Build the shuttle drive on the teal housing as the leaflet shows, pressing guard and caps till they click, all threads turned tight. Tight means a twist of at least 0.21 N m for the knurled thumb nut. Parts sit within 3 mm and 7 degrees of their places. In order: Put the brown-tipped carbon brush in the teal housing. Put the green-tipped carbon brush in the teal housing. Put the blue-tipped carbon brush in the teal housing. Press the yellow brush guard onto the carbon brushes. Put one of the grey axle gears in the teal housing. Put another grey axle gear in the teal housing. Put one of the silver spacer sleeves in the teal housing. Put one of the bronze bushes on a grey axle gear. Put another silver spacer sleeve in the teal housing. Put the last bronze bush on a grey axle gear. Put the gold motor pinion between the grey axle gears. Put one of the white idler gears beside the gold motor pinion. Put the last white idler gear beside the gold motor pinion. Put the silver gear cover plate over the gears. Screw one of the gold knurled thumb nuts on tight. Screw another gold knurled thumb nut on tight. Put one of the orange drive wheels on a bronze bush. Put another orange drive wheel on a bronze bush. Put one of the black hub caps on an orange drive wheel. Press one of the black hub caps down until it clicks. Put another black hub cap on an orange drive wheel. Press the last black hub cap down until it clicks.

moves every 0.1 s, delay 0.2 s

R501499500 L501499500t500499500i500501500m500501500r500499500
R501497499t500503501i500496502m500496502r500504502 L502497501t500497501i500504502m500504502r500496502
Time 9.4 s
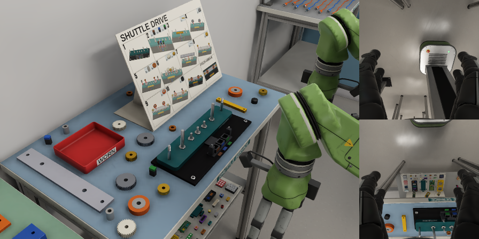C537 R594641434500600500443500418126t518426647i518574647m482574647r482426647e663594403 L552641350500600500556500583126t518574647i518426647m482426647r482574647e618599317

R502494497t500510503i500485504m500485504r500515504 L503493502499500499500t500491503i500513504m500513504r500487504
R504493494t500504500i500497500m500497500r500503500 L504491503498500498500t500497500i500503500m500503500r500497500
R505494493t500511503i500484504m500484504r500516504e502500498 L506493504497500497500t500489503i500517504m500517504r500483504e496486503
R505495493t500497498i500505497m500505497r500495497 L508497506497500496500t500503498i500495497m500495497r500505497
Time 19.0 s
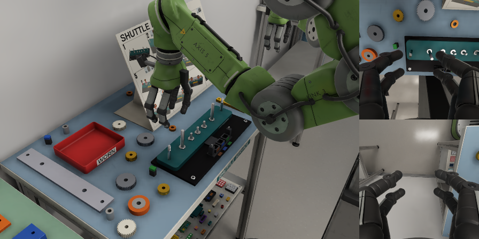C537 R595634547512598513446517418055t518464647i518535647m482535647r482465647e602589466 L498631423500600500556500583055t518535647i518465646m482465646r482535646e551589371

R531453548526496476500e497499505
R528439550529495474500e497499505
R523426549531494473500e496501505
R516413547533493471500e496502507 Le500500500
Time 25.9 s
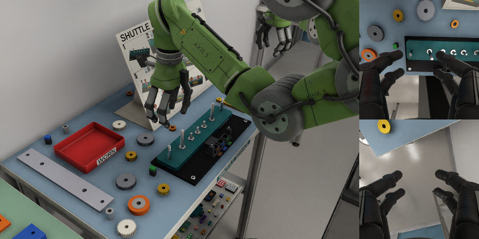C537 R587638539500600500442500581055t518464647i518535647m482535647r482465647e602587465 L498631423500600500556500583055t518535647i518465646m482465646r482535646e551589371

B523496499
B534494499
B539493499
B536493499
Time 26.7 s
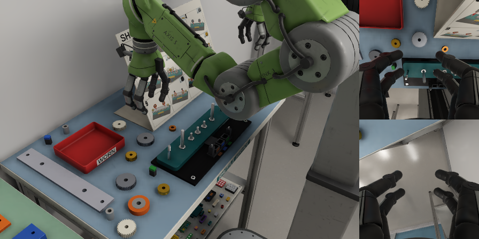C537 R572639555501600499442501582055t518464647i518535647m482535647r482465647e590587478 L483632438501600499556500583055t518535647i518465646m482465646r482535646e538589384

hold
hold
hold
hold
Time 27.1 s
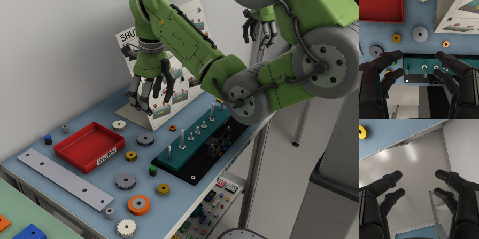C537 R576637551499600501442499582055t518464647i518535647m482535647r482465647e590587477 L487630434499600501556500583055t518535647i518465646m482465646r482535646e539589383

hold
hold
hold
R496495497499501502500 L502499497
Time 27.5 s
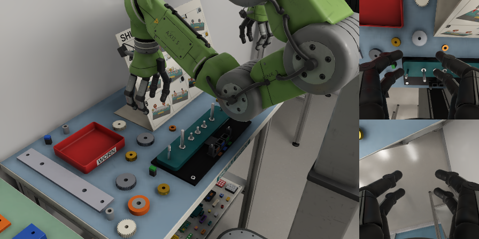C537 R574638553500600500442500582055t518464647i518535647m482535647r482465647e590587478 L485631437500600500556500583055t518535647i518465646m482465646r482535646e538589384

R486494499497502505500t500503500i500498500m500498500r500502500e498500508
R470499500493505510500t500507499i500490499m500490499r500510499e497504514 Le499500501
R456506501490507516500t500502500i500498500m500498500r500502500e495502519
R444509505488506521500t500505500i500496500m500496500r500504500e494498526
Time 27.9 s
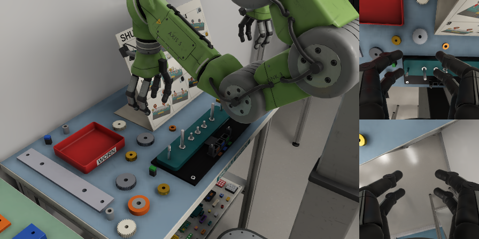C537 R571636552495600497444500583052t518466647i518534647m482534647r482466647e589587479 L486631436500600500556500583055t518535647i518465646m482465646r482535646e538589384

R439510511487502523500t500509498i500488497m500488497r500512497e491497534
R439510518486497524500t500501500i500498500m500498500r500502500
R439509523486493524500t500504501i500496501m500496501r500504501
R437510519488492522500i500498502m500498502r500502502
